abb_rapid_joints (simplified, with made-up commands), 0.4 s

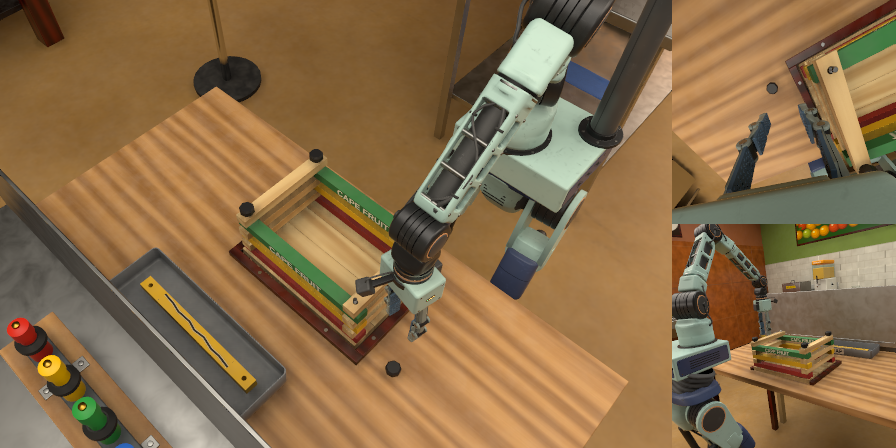R joints -29 32 -23 106 17 46 10, 496 90 159, -1 0 -100, -22 -97 1, 52. Torso joints 401. Base. Camera 940 347 1154, -42 -40 -81, -68 73 -1
MoveAbsJ [-28.7,32.3,-22.7,105.9,16.7,45.8,10.4], v10, fine, tool0;
g_MoveTo 51.7;
Set_torso [401.0];
Set_base [0.0,0.0,0.0];

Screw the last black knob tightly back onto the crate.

MoveAbsJ [-23.1,44.4,-14.7,100.0,16.8,37.7,-11.5], v300, fine, tool0;
Set_base [-0.1,0.0,0.0];
